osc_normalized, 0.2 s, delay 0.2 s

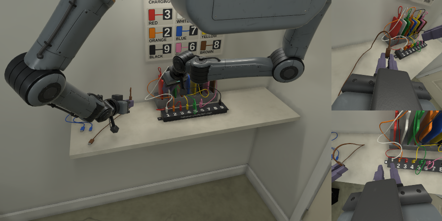R 388 56 971, 55 14 -83, 24 -97 0, 21. L 382 233 928, 71 -60 -38, -61 -79 9, 11. Base. Camera -553 337 1514, 80 -23 -56, -27 -96 1

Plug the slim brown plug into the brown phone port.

[0.003, 0.162, 0.093, -0.019, 0.034, 0.210, 0.55, 0.041, -0.097, 0.064, -0.103, -0.175, -0.061, 1.00, 0.000, 0.000, 0.000]
